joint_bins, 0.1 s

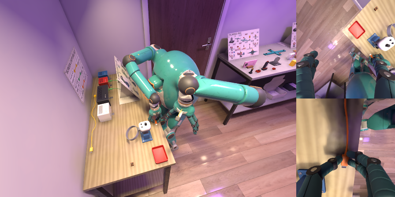R joints 124 -1 -100 91 108 -57 -67, 245 187 22, -1 0 -100, -100 8 1, 9, tips 0 -16 144, 12 10 145, -12 11 146. L joints 106 130 -68 126 -58 106 -33, 225 440 295, 0 0 -100, 53 -85 0, 126, tips 0 75 145, 12 -74 147, -12 -74 147. Torso joints 471. Base. Camera 494 736 837, -25 -68 -69, -91 41 -7

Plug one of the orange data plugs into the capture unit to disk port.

130 131 132 130 130 124 127 0 128 127 128 128 129 128 128 129 128 128 128 128 128 128 128 128 255 128 128 128 128 128 128 128 128 128 128 128 128 128
